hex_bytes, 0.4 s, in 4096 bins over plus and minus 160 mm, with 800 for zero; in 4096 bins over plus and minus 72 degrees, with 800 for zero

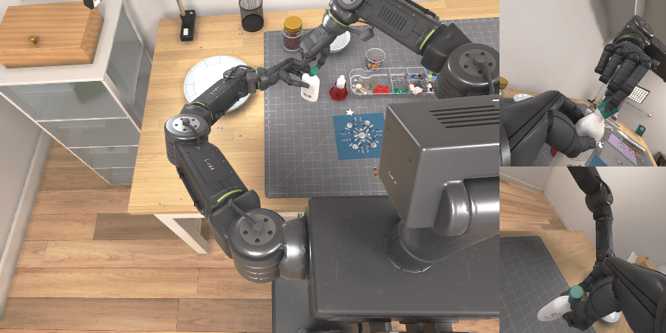R 100 722 615, 0 100 0, -93 0 -36, 6, tips 13 26 104, 13 53 105, 6 37 53, -8 34 48, -18 34 43. L 92 775 623, 87 19 -44, -48 22 -85, 19, tips 11 -21 105, 16 -54 105, 3 -52 105, -10 -50 100, -23 -47 91. Camera 1706, -8 90 42, 100 9 0

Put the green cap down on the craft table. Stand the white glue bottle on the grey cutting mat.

82F7FE7BB800800800FFF7FD7FD80E7FD80180B8008008007F48097F6800800800800800800800800800F26800800800800800800800800800800800800800800800
